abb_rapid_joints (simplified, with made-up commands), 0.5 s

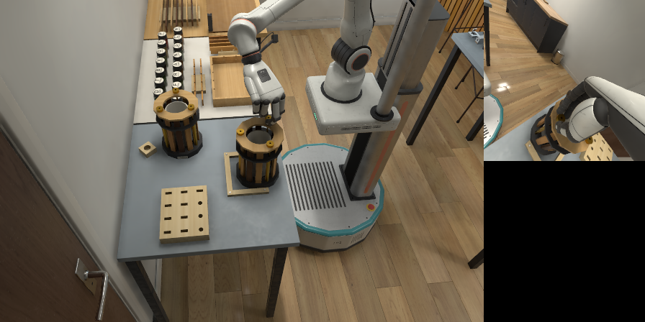R joints -19 4 112 14 88 -138, 410 260 1065, 0 2 -100, -43 90 2, 14, tips 21 47 176, 34 83 178, 9 82 178, -14 61 80, -31 59 72. Torso joints 528. Base. Camera 592 1177 1950, -6 -63 -77, -100 10 0
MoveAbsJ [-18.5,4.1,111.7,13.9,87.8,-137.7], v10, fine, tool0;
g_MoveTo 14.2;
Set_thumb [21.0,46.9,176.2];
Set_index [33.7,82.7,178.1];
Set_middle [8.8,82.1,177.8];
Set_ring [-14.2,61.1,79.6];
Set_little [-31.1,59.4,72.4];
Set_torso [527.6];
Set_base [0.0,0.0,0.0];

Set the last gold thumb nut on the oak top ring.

MoveAbsJ [-17.9,-0.8,118.0,21.0,76.3,-124.2], v60, fine, tool0;
g_MoveTo 0.3;
Set_thumb [21.9,57.6,173.3];
Set_index [32.5,77.1,176.6];
Set_middle [8.2,77.8,175.6];
Set_ring [-14.4,61.5,79.3];
Set_little [-30.3,58.7,72.2];
Set_base [0.0,-0.1,0.0];
